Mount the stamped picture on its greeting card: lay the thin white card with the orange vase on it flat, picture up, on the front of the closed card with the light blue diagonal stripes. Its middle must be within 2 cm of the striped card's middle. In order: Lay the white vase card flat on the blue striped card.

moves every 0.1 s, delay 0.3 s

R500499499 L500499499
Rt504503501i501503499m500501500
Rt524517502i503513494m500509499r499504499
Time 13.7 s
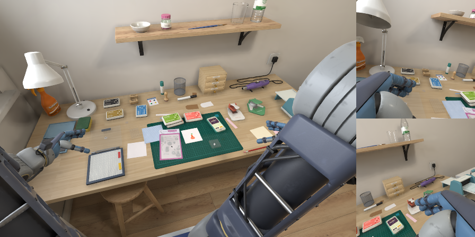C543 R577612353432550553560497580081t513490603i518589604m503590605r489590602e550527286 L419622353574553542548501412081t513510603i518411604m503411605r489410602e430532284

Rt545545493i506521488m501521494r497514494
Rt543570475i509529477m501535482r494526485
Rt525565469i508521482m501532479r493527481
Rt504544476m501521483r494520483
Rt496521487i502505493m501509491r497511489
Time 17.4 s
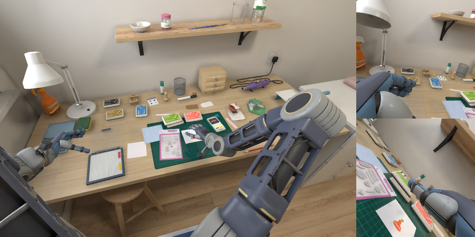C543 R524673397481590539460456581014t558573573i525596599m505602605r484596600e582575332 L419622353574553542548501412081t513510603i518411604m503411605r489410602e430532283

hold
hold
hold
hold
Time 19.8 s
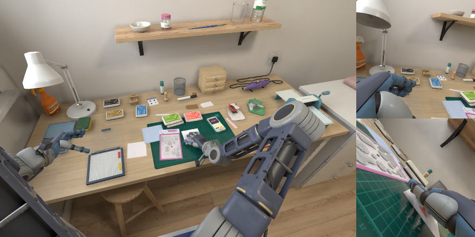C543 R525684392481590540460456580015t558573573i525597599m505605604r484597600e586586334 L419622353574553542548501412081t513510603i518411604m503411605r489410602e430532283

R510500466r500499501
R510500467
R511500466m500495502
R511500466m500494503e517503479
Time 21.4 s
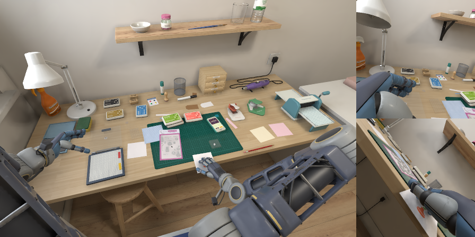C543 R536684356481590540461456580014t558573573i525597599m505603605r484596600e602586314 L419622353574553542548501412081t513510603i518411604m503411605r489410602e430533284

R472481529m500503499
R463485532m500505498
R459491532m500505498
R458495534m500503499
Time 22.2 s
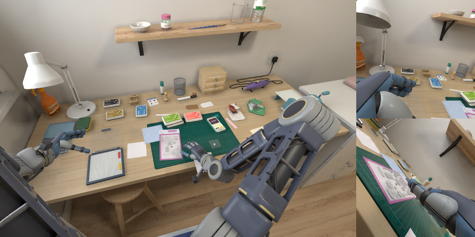C543 R515676377481590539460456581014t558573573i525597599m505602605r484597600e579578337 L419622353574553542548501412081t513510603i518411604m503411605r489410602e430532284

R467510535e469515524
R480514524
R493515512
R499511504
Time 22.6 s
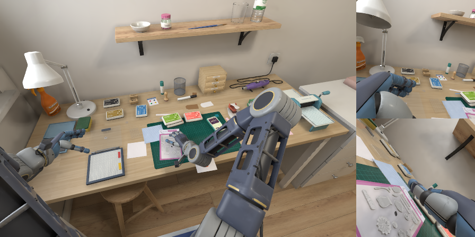C543 R496678396481590539460456581014t558573573i525597599m505603605r484597600e565582348 L419622353574553542548501412081t513510603i518411604m503411605r489410602e430532283

R500507500
hold
hold
hold
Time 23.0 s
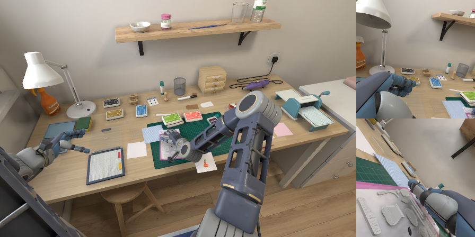C543 R494683400481590539460456581014t558573573i525597599m505603605r484597600e562588351 L419622353574553542548501412081t513510603i518411604m503411605r489410602e430532283

hold
R502500499
R503501500m500498501
R507501500
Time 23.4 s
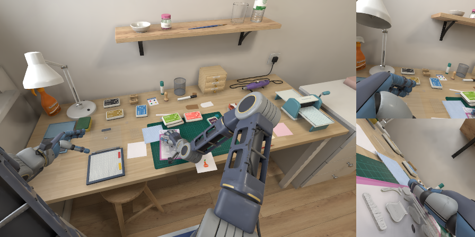C543 R494684400481590540460456581014t558573573i525597599m505603604r484597600e563588351 L419622353574553542548501412081t513510603i518411604m503411605r489410602e430532283

R512501500
R514500500
R514500501m500496502
R512500500
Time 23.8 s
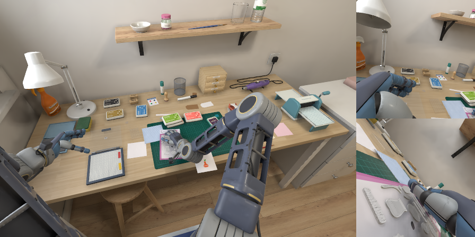C543 R496684400481590540460456580015t558573573i525597599m505604604r484597600e565588350 L419622353574553542548501412081t513510603i518411604m503411605r489410602e430532283

R508500500m499496502r499499500
Rm499495502
hold
R501500499r500499500
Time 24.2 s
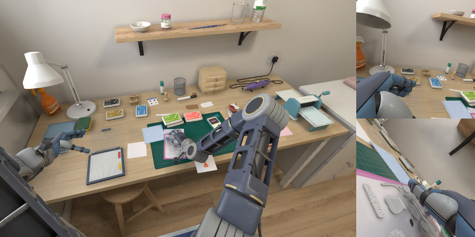C543 R501684400481590540460456580015t558573573i525597599m505604604r484597600e568588348 L419622353574553542548501412081t513510603i518411604m503411605r489410602e430532283

Rm499495502
Rr500499500
R500496499m499495502
R500491498
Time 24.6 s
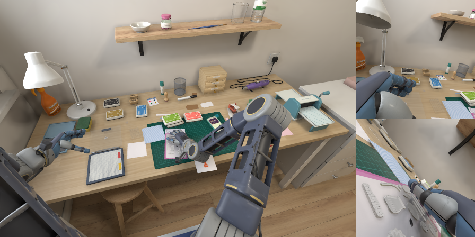C543 R502684400481590540460456580015t558573573i525597599m505604604r484596600e568588348 L419622353574553542548501412081t513510603i518411604m503411605r489410602e430532284

R503484492m499496502
R508478484m500501500r500501500e510481486
R520480471503500502500m501503499e526487478
R534486459506500503500e539496471
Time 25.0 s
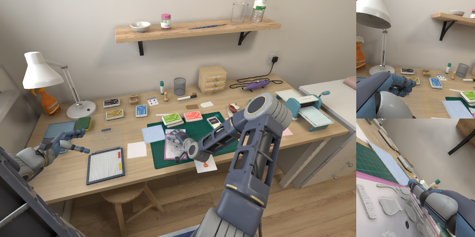C543 R502682400481590539460456581012t558573573i525597599m504599606r484596600e569583346 L419622353574553542548501412081t513510603i518411604m503411605r489410602e430532283

R541491454507500504500m501502499e546504465
R542496454507500504500e547510460
R542498455507500504500e546512455
R541498455508499504500e544513449
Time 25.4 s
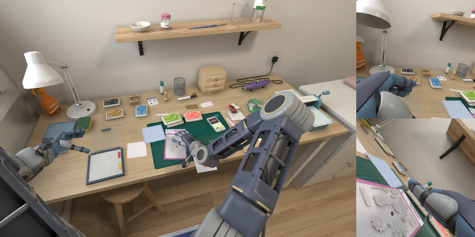C543 R513674385479587545462450578013t558573573i525597599m505602606r484597600e584580334 L419622353574553542548501412081t513510603i518411604m503411605r489410602e430532283

R534501457512499506500
R525504461516500508500
R516506467518500509500
R509509474519500510500
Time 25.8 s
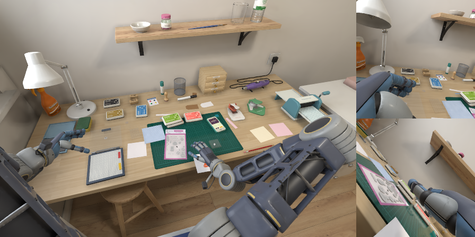C543 R531673366473579555465439571014t558573573i525597599m505602605r484597600e604588312 L419622353574553542548501412081t513510603i518411604m503411605r489410602e430532284

R505512483520499510500
R502512489520499509500
R500510494516500508500
R500507497511500506500
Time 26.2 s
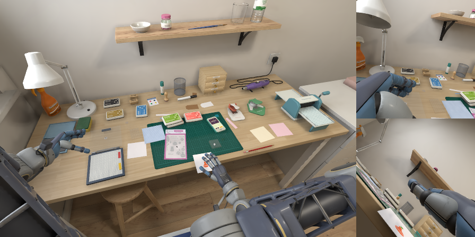C543 R537676353464556574476417550014t558573573i525597599m505602605r484597600e613612296 L419622353574553542548501412081t513510603i518411604m503411605r489410602e430532284

R500504499506500503500
hold
hold
hold
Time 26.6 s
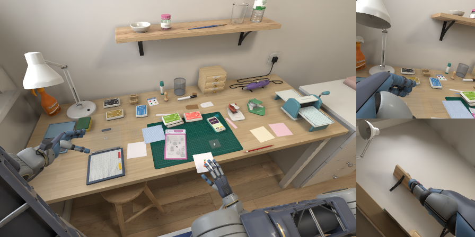C543 R537680352459535584485406531014t558573573i525597599m505602605r484597600e613626293 L419622353574553542548501412081t513510603i518411604m503411605r489410602e430532284

Rt501498502i499499501
Rt505482512i497498502m499498500r501499500
Rt495454527i495496504m499494500r502498501
Rt468430530i494493505m499492500r504496502
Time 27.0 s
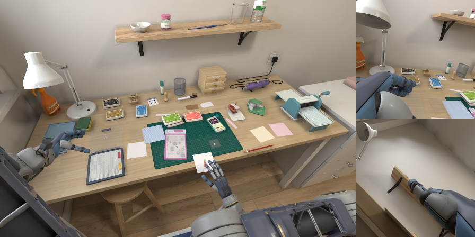C543 R537680352459534584485406530014t558573573i525596599m505602605r484597600e613626293 L419622353574553542548501412081t513510603i518411604m503411605r489410602e430532284

Rt454436521i495494504m499491500r505495502
Rt460456507m499493500r504495501
Rt478477498
Rt490490497
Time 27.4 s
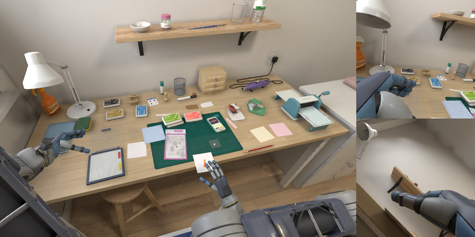C543 R537680352459534584485406531068t537512606i519591603m504594605r487593602e613626294 L419622353574553542548501412081t513510603i518411604m503411605r489410602e430532284

hold
R500499501t497512501i500488501m500488500r500488500
R499499504r500487500
R497499507i500489500m500489500r500488500
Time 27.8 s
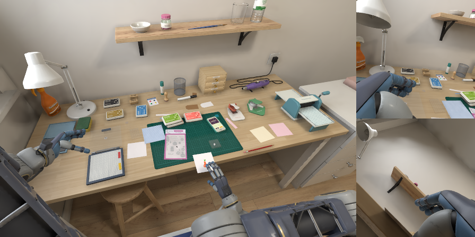C543 R537680352459534584485406531081t514490603i518588605m503590605r490590602e613626294 L419622353574553542548501412081t513510603i518411604m503411605r489410602e430532284

R495499510i500491499m500488500r500488500
R495499510t500503499i500490500m500488500r500488500
R497499508t500503498i500488500m500488500r500488500
R498499505t500507499i500488500m500488500r500488500
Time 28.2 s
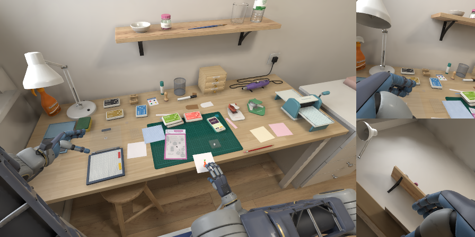C543 R536680355459534584485406531059t513504606i518574605m503576605r490575602e612627296 L419622353574553542548501412081t513510603i518411604m503411605r489410602e430532284

Rt500510500i500488500m500488500r500489500
Rt500511500i500494500m500495500r500495500
Rt500511500i500496500m500495500r500496500
Rm500499500
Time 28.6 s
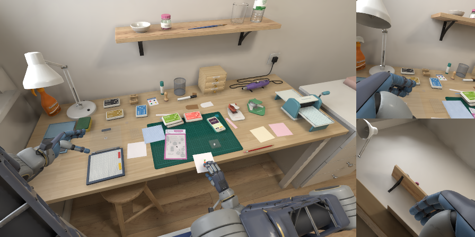C543 R535680358459534584485406531038t513510605i518559606m503560606r490560602e612627298 L419622353574553542548501412081t513510603i518411604m503411605r489410602e430532284

Rt501508498i500492498m500494498r500494500
Rt500505500i500494500m500494500
Rt500504500m500495500r500495500
Ri500497501m500496501r500495500
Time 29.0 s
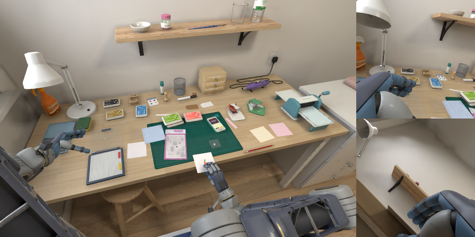C543 R535680358459534584485406531024t513519605i518556605m503557606r490556602e612627298 L419622353574553542548501412081t513510603i518411604m503411605r489410602e430532284

Rt500504500i500495500m500495500r500495500
Rt500504500i500494500m500495500r500495500
Rt500505500i500494500m500494500r500495500
Rt500505500i500495500m500495500r500495500
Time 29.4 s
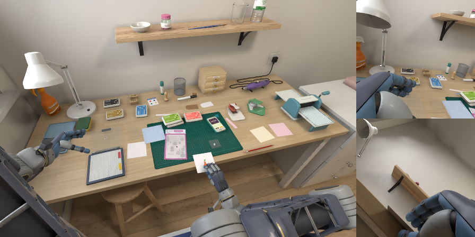C543 R535680358459534584485406531012t513524604i518549606m503550606r490549602e612627298 L419622353574553542548501412081t513510603i518411604m503411605r489410602e430532284

Rt500505500m500495500
Rt500505500
Rt500502499i500497499m500499499r500495500
Rt500506498i499495498m500498498
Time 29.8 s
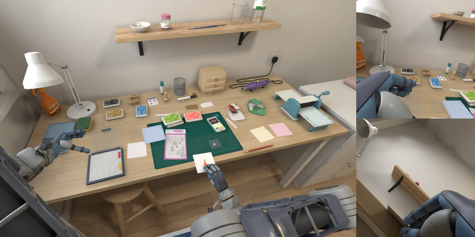C543 R535680358459534584485406531001t513530605i518543606m503544606r490543602e612627298 L419622353574553542548501412081t513510603i518411604m503411605r489410602e430532284

Rt501510496i499492497m500497498r500496499
Rt501512496
Rm501497499r501497498
hold
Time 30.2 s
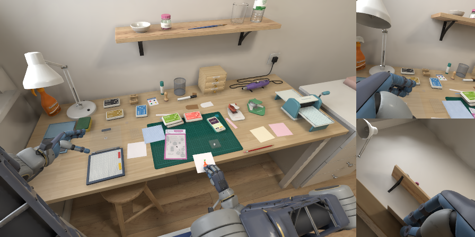C543 R535680358459534585485406530000t513530604i517541605m503543605r489541603e612627298 L419622353574553542548501412081t513510603i518411604m503411605r489410602e430532284

hold
R500492499
R500483500
R497471504497499500500
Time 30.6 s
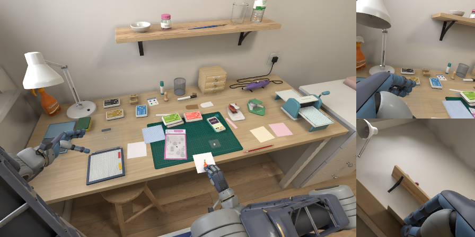C543 R535680358459534585485406530000t513531604i518541605m504542605r489541603e612627298 L419622353574553542548501412081t513510603i518411604m503411605r489410602e430532284

R493462509494499499500
R488462514490498499500
R483466518486498498500
R476472523485498498500
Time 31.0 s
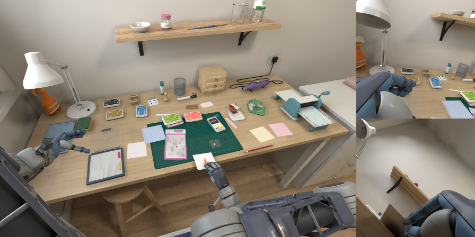C543 R534670359458537583485407533000t513532604i518541605m504541605r490539602e612615299 L419622353574553542548501412081t513510603i518411604m503411605r489410602e430532284

R468479526486498499500
R463488526490498499500
R460494526493499499500
R459498527494499499500
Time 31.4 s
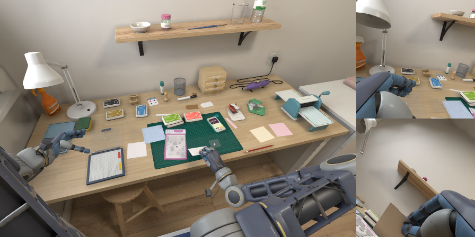C543 R525657369457554572481416551000t513532604i518542605m504541605r490539602e606595311 L419622353574553542548501412081t513510603i518411604m503411605r489410602e430532284

R458499526495499499500
R458500526495500499500
R458500526495500499500
R459500525495499499500e465500530
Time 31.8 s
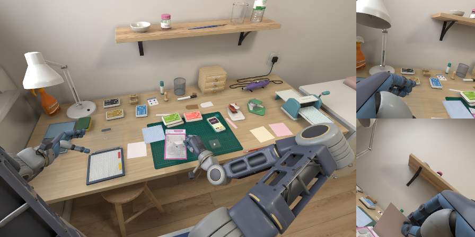C543 R507656381456563564479423560000t513532604i518542605m504541605r490539602e593592329 L419622353574553542548501412081t513510603i518411604m503411605r489410602e430532284

R459499525495499500500e467500526
R458499526495499500500e464499525
R459499525495499499500e464498522
R468500520496499499500
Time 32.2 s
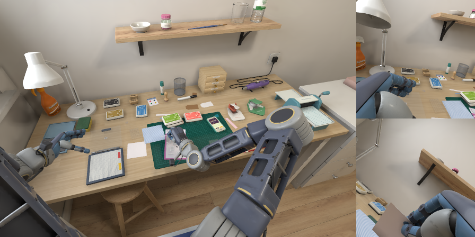C543 R488656392456568559477428566000t513532604i518542605m504541605r490539602e577592344 L419622353574553542548501412081t513510603i518411604m503411605r489410602e430533283

R478499514497500500500
R488498507
hold
R501499499500500500500
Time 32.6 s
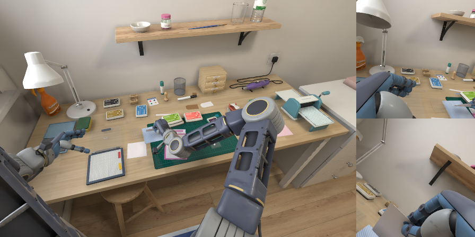C543 R472657403456572553476433571000t513533604i518542605m504541605r490539602e565592351 L419622353574553542548501412081t513510603i518411604m503411605r489410602e430532283

R501499499
R500500500t501508497m499499500
R500502502501500500500t501507498i500495498m499500500
R499506505t500506498r500499499
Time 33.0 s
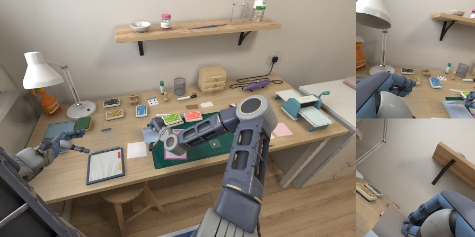C543 R470657404456573552476434571000t513533604i518542605m504541605r490539602e564591352 L419622353574553542548501412081t513510603i518411604m503411605r489410602e430532283

R498508507502500501500t500505498
R498509508503500501500i499495498
R499509505t500504498
R499508502t500504499
